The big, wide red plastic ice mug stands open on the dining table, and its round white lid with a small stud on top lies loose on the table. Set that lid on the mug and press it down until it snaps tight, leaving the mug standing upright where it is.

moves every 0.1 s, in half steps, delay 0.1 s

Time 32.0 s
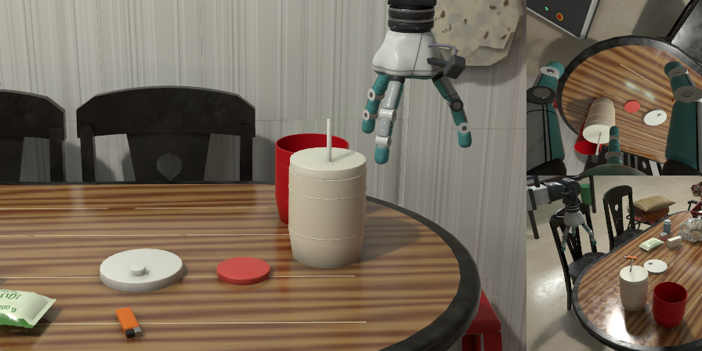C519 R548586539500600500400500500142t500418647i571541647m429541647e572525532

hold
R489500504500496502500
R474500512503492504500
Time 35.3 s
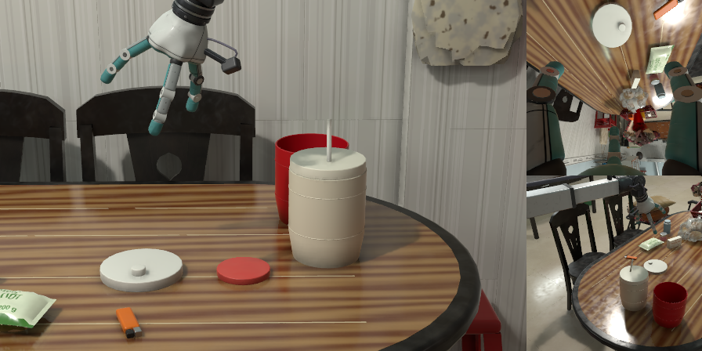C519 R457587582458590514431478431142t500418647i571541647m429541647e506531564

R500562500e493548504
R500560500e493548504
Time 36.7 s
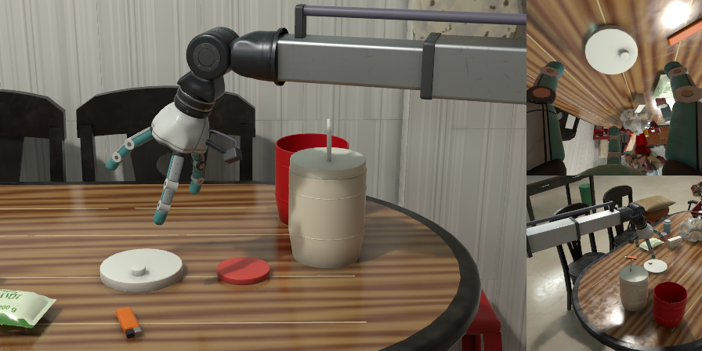C519 R457621582459590513430479432142t500418647i571541647m429541647e506566564

R500558500e498548502
R500556500e498548502
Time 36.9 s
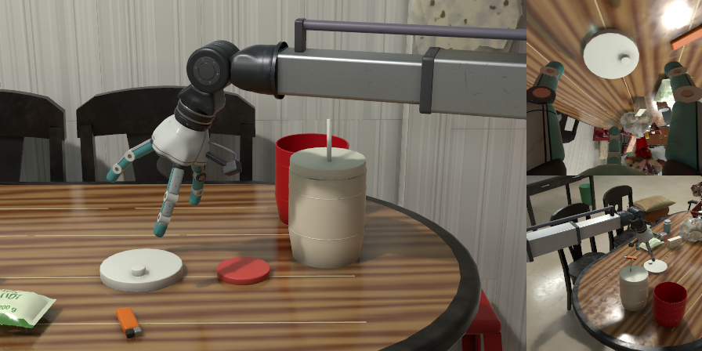C519 R457628582459590513430479432142t500418647i571541647m429541647e506571564

R500552500e502548500
R500542500e506546499
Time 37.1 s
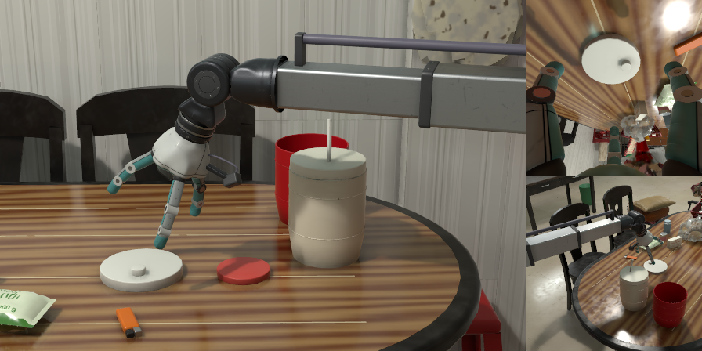C519 R457631582459590514430479432142t500418647i571541647m429541647e506576564

R502530500e506532499
hold
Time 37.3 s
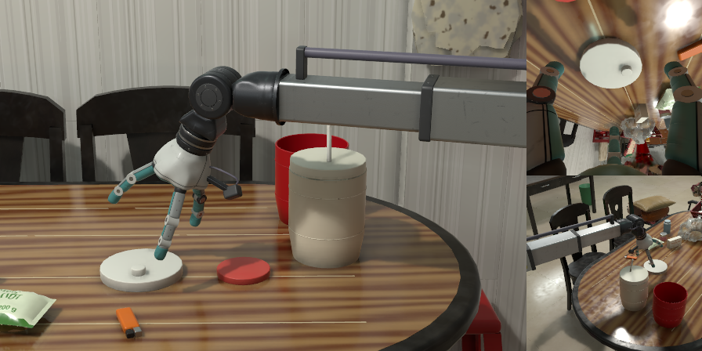C519 R457635582458590514431478431142t500418647i571541647m429541647e507580564

R500502500
hold
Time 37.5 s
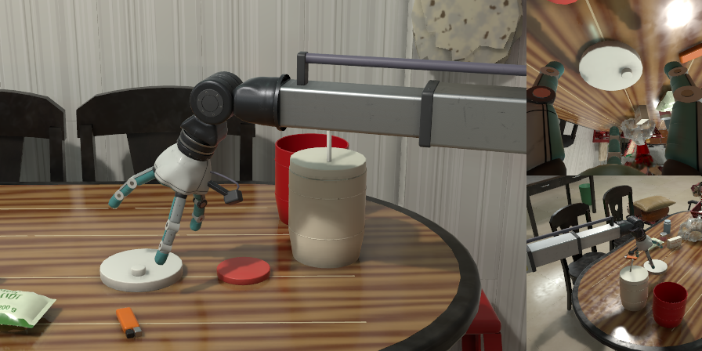C519 R457635582458590514431478431142t500418647i571541647m429541647e507580564

hold
hold
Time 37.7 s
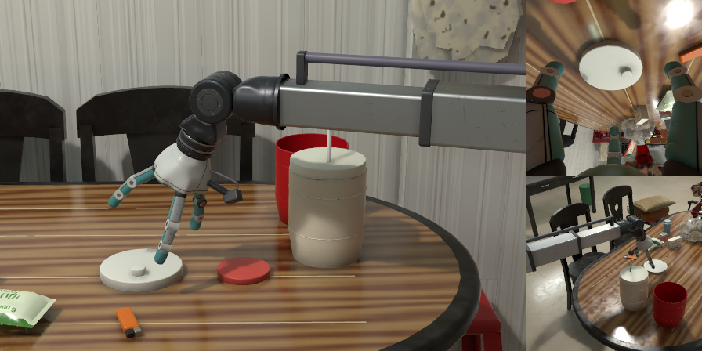C519 R457635582458590514431478431142t500418647i571541647m429541647e506580564

R496506503496500493500
R489514506495500485500
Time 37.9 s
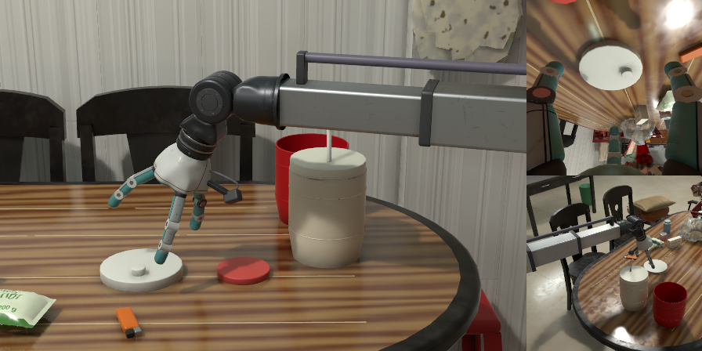C519 R457636582461591513430479432142t500418647i571541647m429541647e506580565

R482520510493500477500
R478520511492500471500
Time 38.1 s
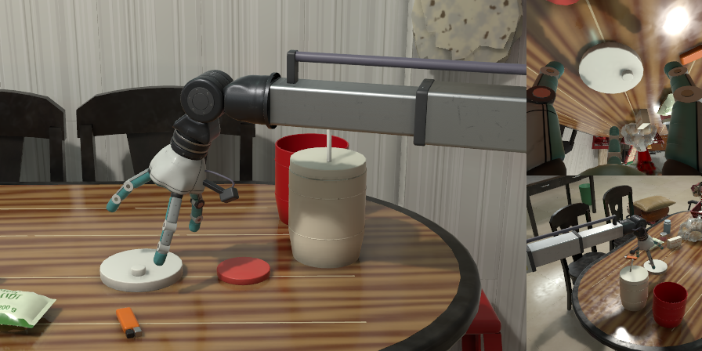C519 R456637583466593511429482432142t500418647i571541647m429541647e500580567

R476518513490502469500
R476516513489502468500
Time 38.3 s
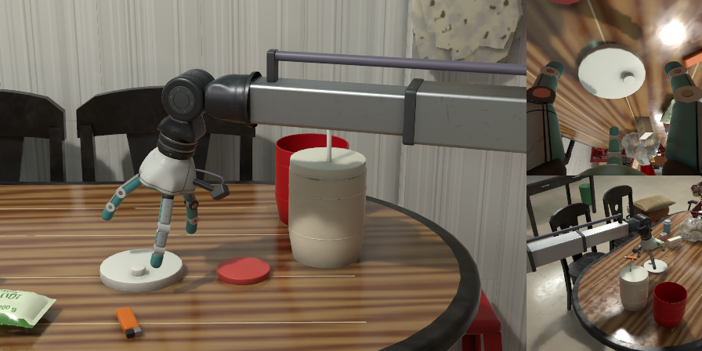C519 R453639584476597508427488433142t500418647i571541647m429541647e491580570

R478512511489500468500
R478508511490500469500
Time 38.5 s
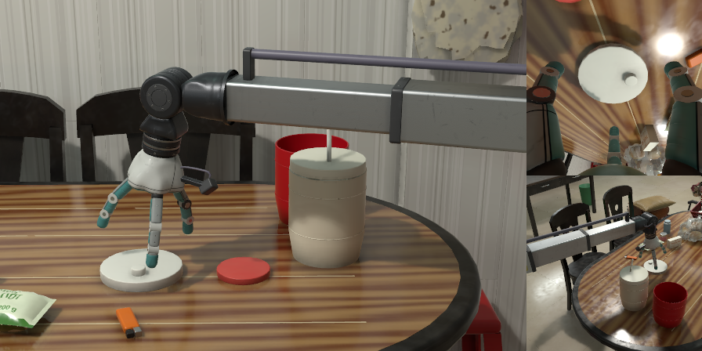C519 R452641585487599504426493434142t500418647i571541647m429541647e483580573

R482502510493500477500
R487500507495500485500
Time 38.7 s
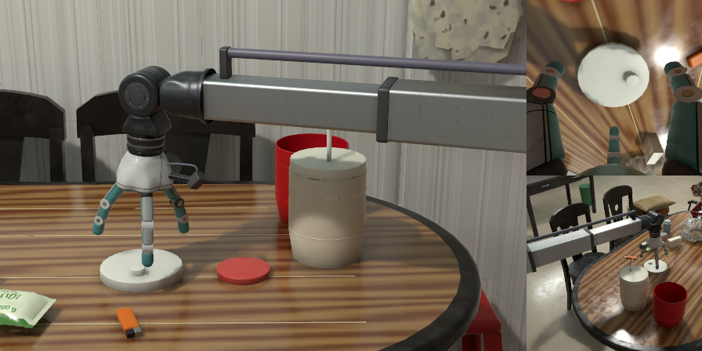C519 R449641586497600501425499434142t500418647i571541647m429541647e475580576

R494500501498500490500
R498500500499500496500
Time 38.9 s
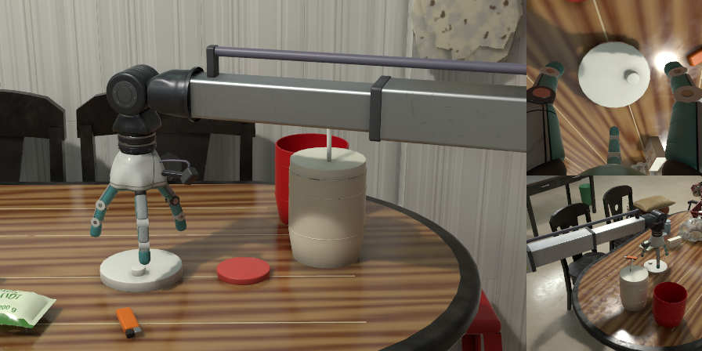C519 R449642586500600500425500434142t500418647i571541647m429541647e472580577

hold
hold
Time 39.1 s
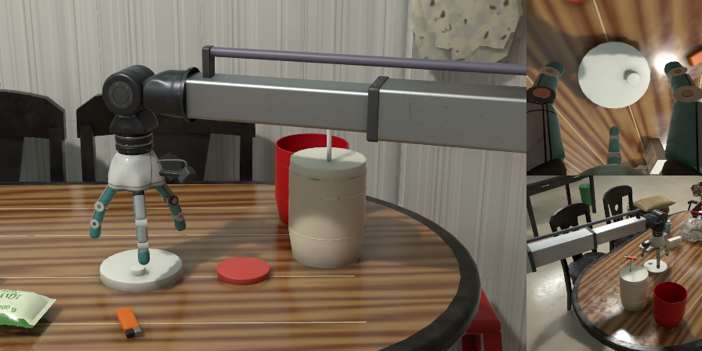C519 R449641586500600500425500434142t500418647i571541647m429541647e472580577

hold
R500504500
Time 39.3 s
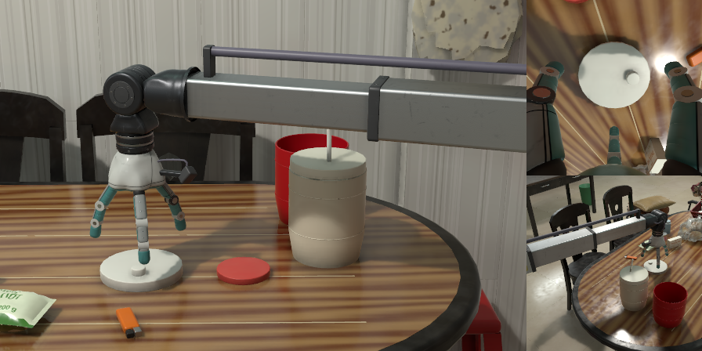C519 R449641586500600500425500434142t500418647i571541647m429541647e472580577

R500518500e500518502
R500536500e500536502
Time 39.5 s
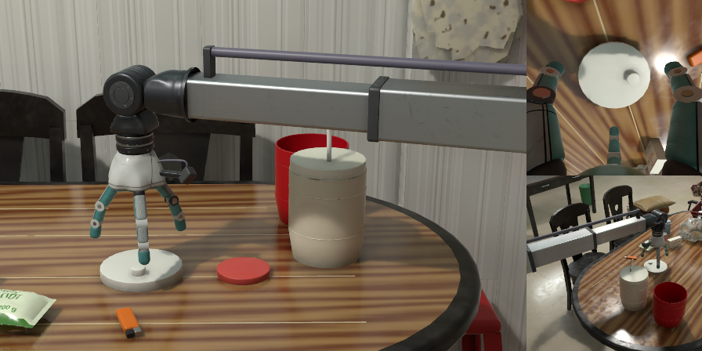C519 R449644586500600500425500434142t500418647i571541647m429541647e472581577

R500550500e500546502
R500554500e500550502
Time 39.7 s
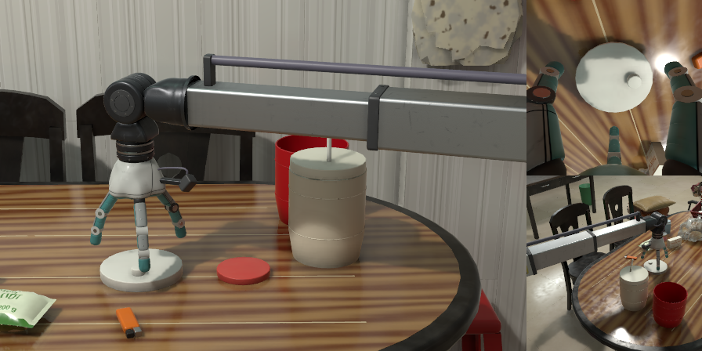C519 R449647586500600500425500434142t500418647i571541647m429541647e472586577

R500548500e500548502
R500536500e500536500
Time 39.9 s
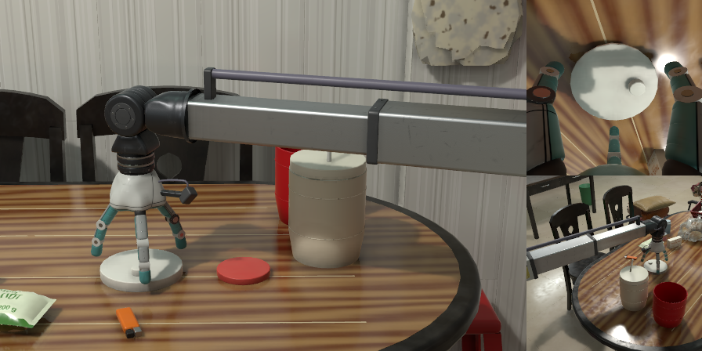C519 R449653586500600500425500434142t500418647i571541647m429541647e472591577

hold
hold
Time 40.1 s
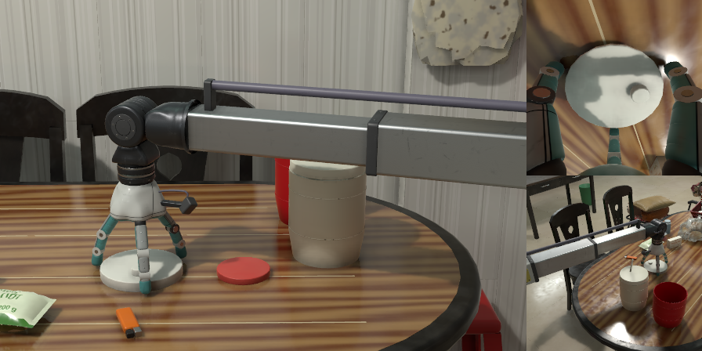C519 R449655586500600500425500434142t500418647i571541647m429541647e472593577

hold
hold
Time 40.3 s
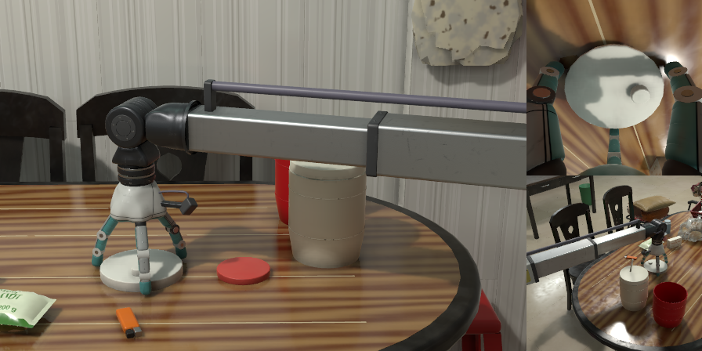C519 R449654586500600500425500434142t500418647i571541647m429541647e472593577

Rt500501500
Rt500504500i497498500m503498500
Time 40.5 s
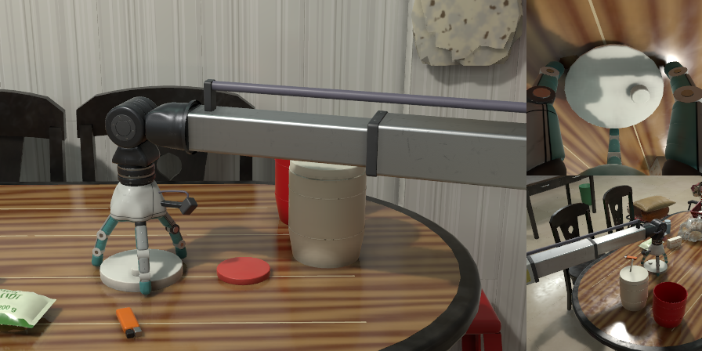C519 R449654586500600500425500434142t500419647i571541647m429541647e472593577

Rt500507500i494496500m506496500
Rt500509500i491495500m509495500
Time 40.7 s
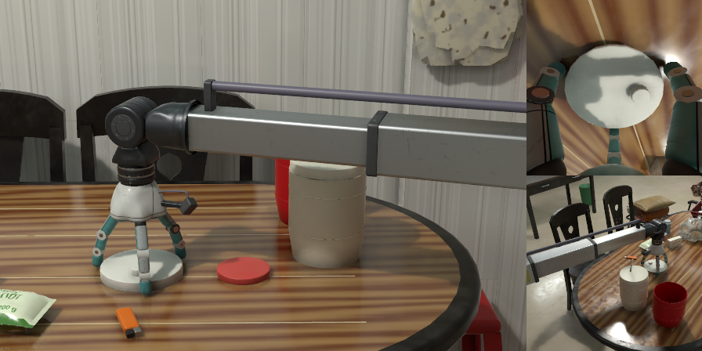C519 R449654586500600500425500434139t500422647i567539647m433539647e472593577

Rt500510500i491495500m509495500
Rt500506500i496498500m501499500
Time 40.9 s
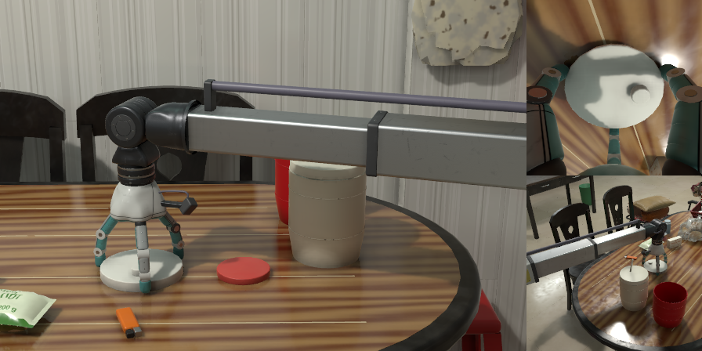C519 R449654586500600500425500434132t500427646i564537646m436537646e472593577

Rt500509503i484491504m516490504
Rt500521504i469481503m532481503
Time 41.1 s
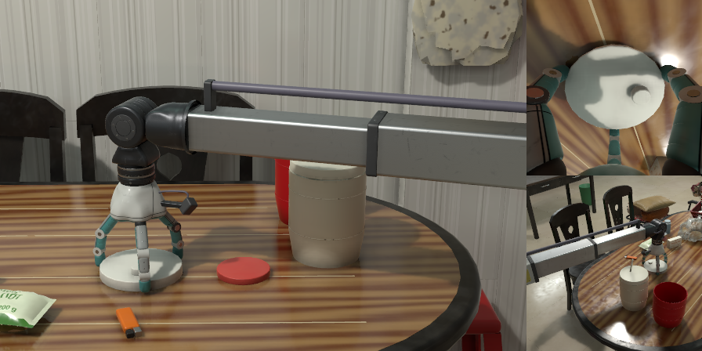C519 R449654586500600500425500434131t500427646i563537646m436537646e472593577

Rt500530503i459475500m543475500
Ri460477500m541477500
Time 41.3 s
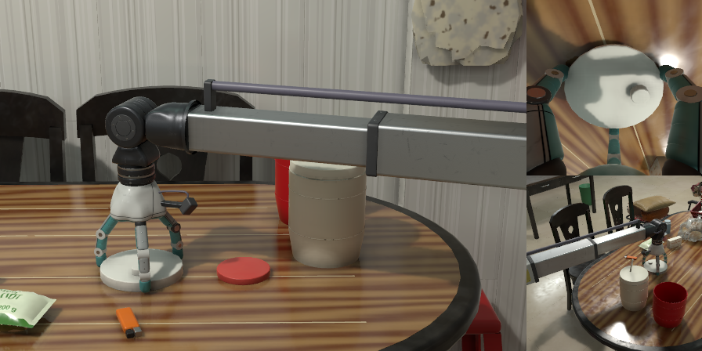C519 R449654586500600500425500434129t500426647i562535647m437536647e472593577

hold
hold
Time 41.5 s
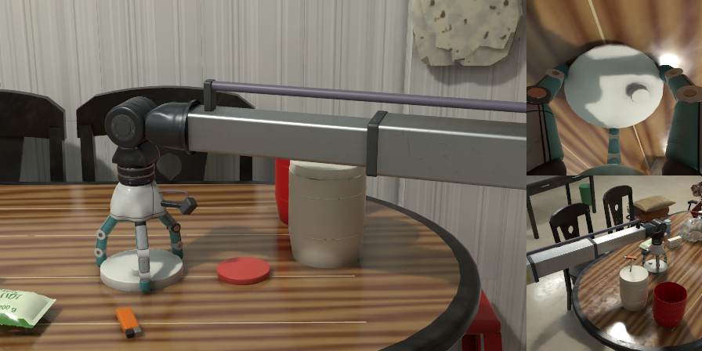C519 R449654586500600500425500434129t500427647i562535647m437536647e472593577

R500498500
R500492500e500492502
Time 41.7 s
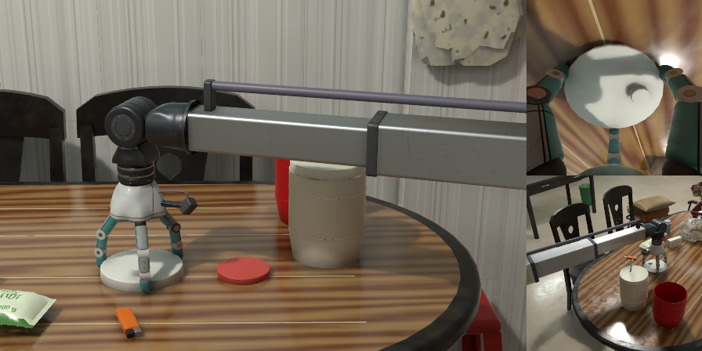C519 R449654586500600500425500434129t500427647i562535647m437536647e472593577

R500480500e500480502
R502466500e500466502
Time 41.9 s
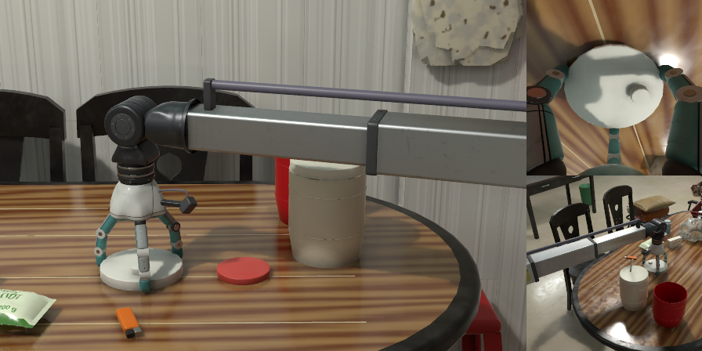C519 R449653586500600500425500434129t500427647i562535647m437536647e472591577

R502452500e500458502
R500442500e500452502
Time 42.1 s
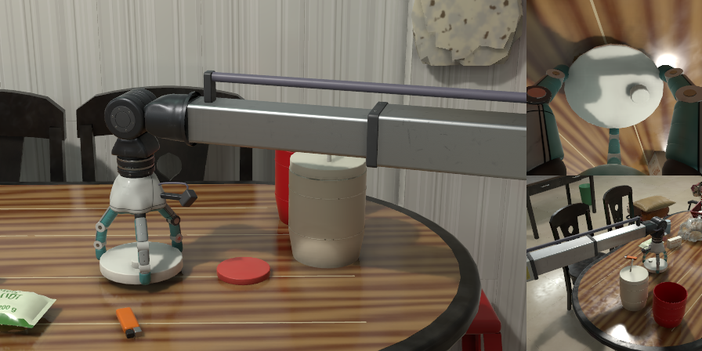C519 R449649586500600500425500434129t500427647i562535647m437536647e472587577

R500436500e498452502
R500436500e498452502
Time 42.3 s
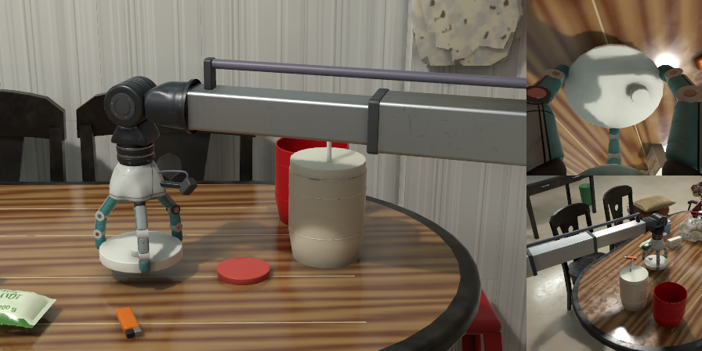C519 R449644586500600500425500434129t500427647i562535647m437536647e472582577

R500438500m540476500e500452502
R500436500e500452502
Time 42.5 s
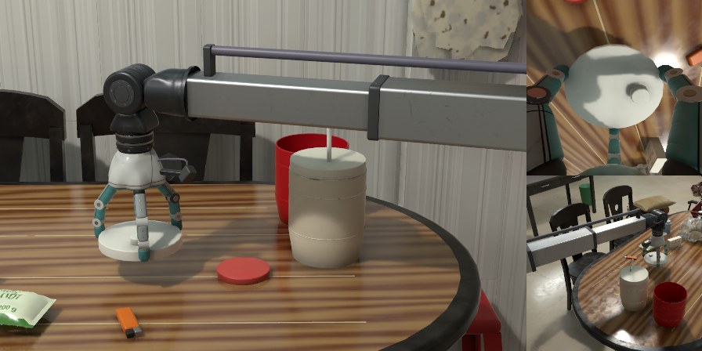C519 R449637586500600500425500434129t500427647i562535647m437536647e472577577

R500438500e500452500
R500440500e500452500
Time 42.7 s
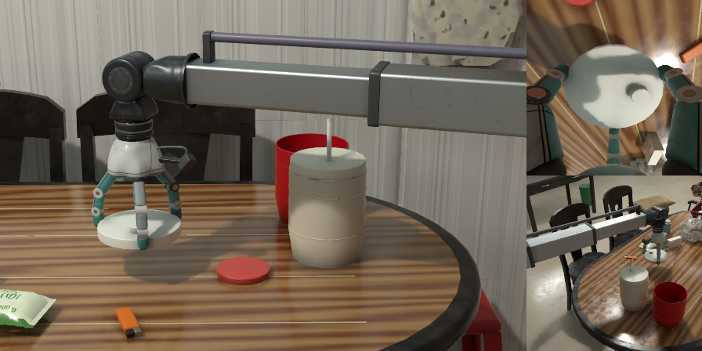C519 R449634586500600500425500434129t500427647i562535647m437536647e472572577

R500438500e500452500
R500438500e500452502
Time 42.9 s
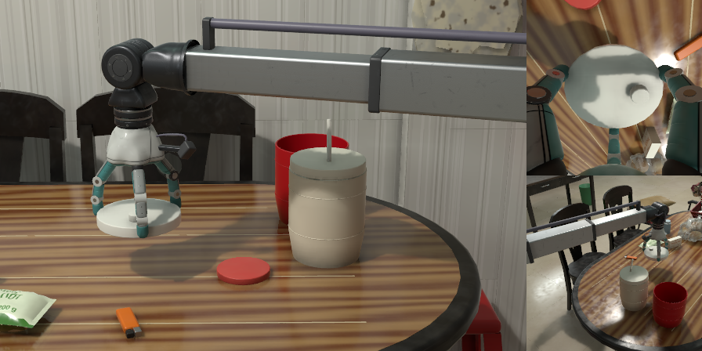C519 R449629586500600500425500434129t500427647i562535647m437536647e472567577

R502438500e500452502
R500438500e500452502
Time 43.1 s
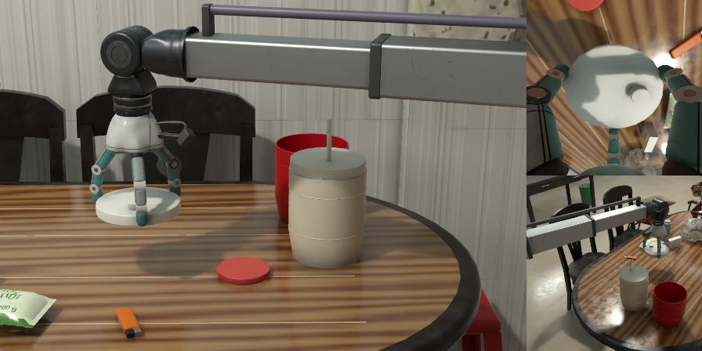C519 R449622586500600500425500434129t500427647i562535647m437536647e472562577

R500438500e500452500
R500440500e500452500
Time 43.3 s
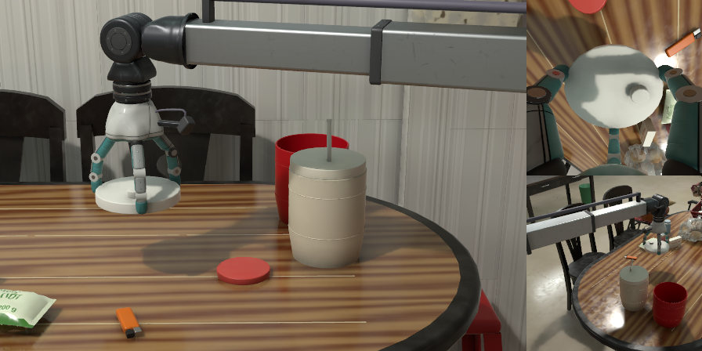C519 R449619586500600500425500434129t500427647i562535647m437536647e472557577

R502448500e500452500
R502460500e500460500
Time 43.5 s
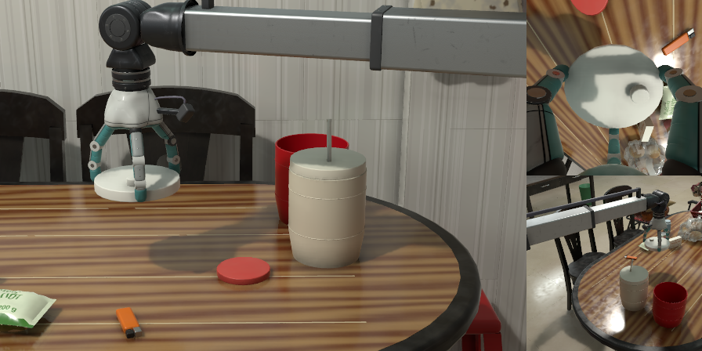C519 R449614586500600500425500434129t500427647i562535647m437536647e472552577

R500478500e500478502
hold
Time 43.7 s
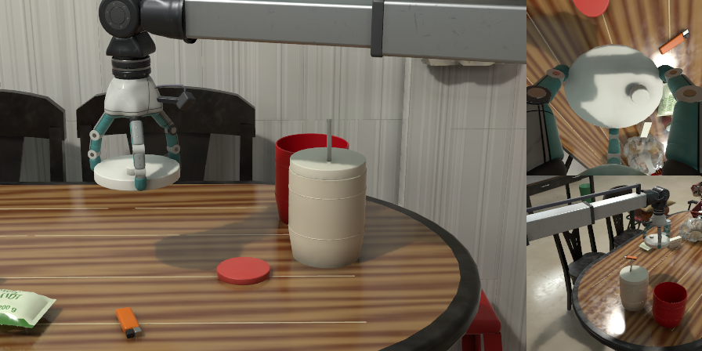C519 R449611586500600500425500434129t500427647i562535647m437536647e472549577

hold
hold
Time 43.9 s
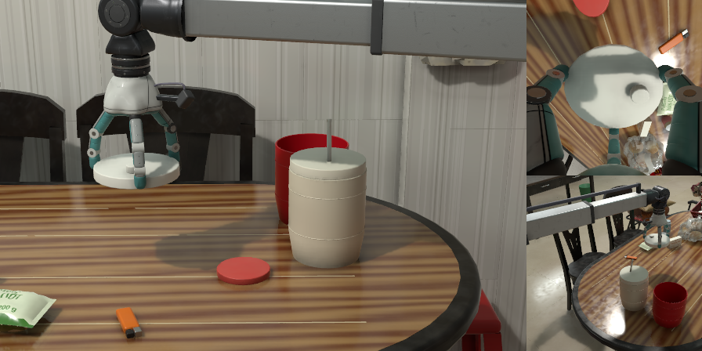C519 R449611586500600500425500434129t500427647i562535647m437536647e472549577

hold
R508498517501502506500m540475500
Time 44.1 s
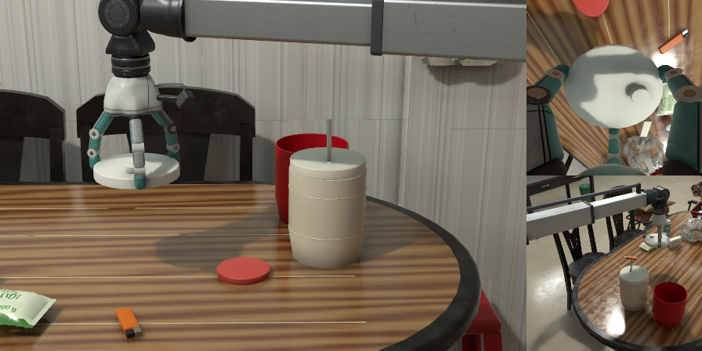C519 R449611586500600500425500434129t500427647i562535647m437536647e472549577

R514498536504504511500
R527498560506508517500
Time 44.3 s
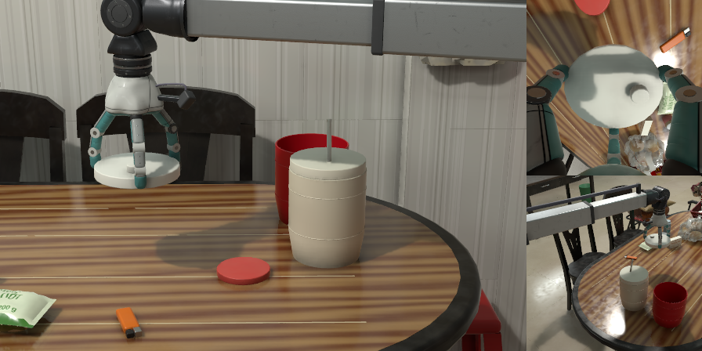C519 R450611589496600501424498435129t500426647i562535647m437535647e476549579

R534496575508510521500
R545494589509512523500
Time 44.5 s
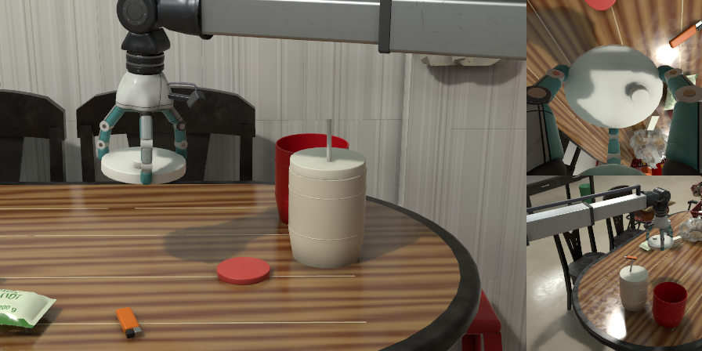C519 R453611597490599504422495437129t500426647i562535648m437535647e482549584

R552490593509512525500
R558490594509514525500
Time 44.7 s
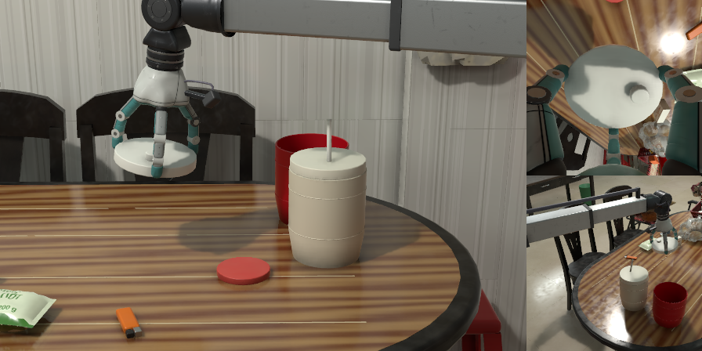C519 R458610606482598508421490440129t500426647i562535648m437535647e491549590

R564488593511514522500
R570484590513514522500
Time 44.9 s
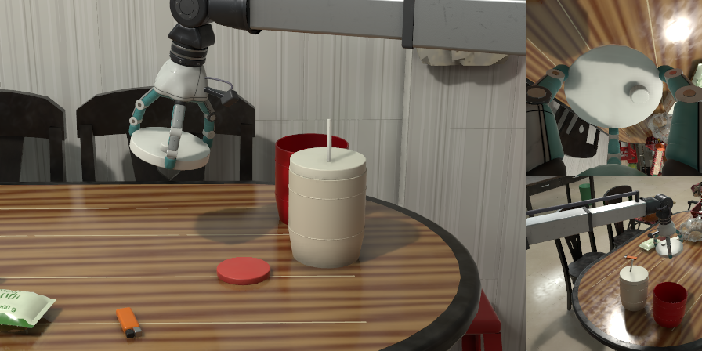C519 R466608618473595513418485444129t500426647i562535648m437535647e502549596

R575482584513514522500
R581484577510514516500
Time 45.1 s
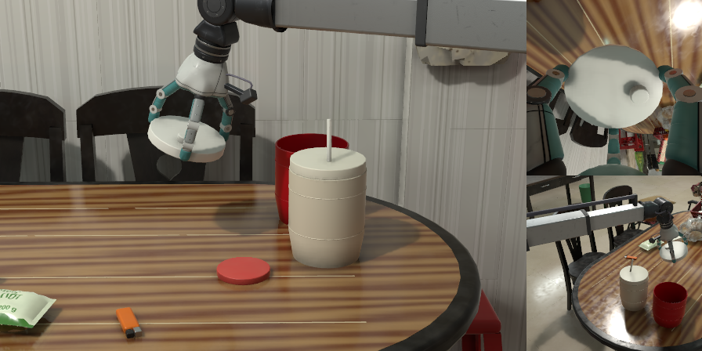C519 R471607624468593518417482447129t500426647i562535648m437535647e512549600

R587490572506514511500
R590494567503512505500
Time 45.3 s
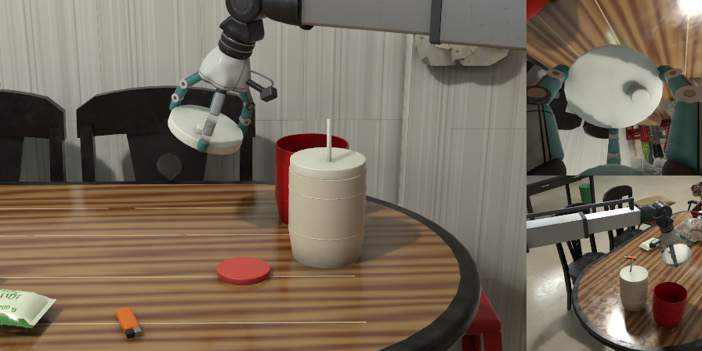C519 R480605632465591521416479450129t500426647i562535648m437535647e522549604

R594498560502512502500
R597500555502514500500
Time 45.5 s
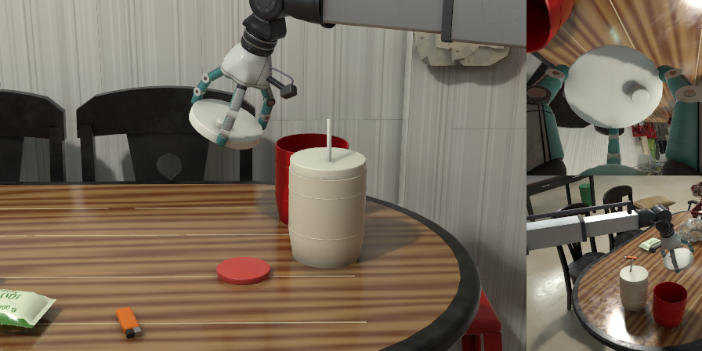C519 R489605638465591523414479454129t500426647i562535648m437535647e531549608

R600500549502514500500i462477499
R605500541500512500500
